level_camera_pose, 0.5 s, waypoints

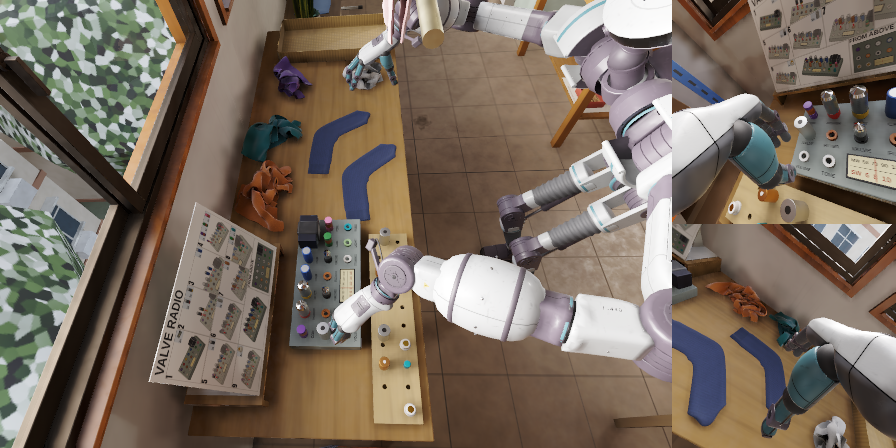R 66 816 1033, 0 100 0, -100 0 -4, 119, tips 21 -14 152, 30 130 154, 6 130 155. L -22 921 249, -1 100 0, 81 1 59, 41, tips 21 -27 153, 34 -88 154, 9 -89 154. Base. Camera 1867, -6 86 51, 100 7 0
R516704508500600500400500496119t500500500i500500500m500500500 L494730312499600500581501559041t500500500i500500500m500500500 B500500500

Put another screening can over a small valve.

L514737312500600500581500559041t500501500
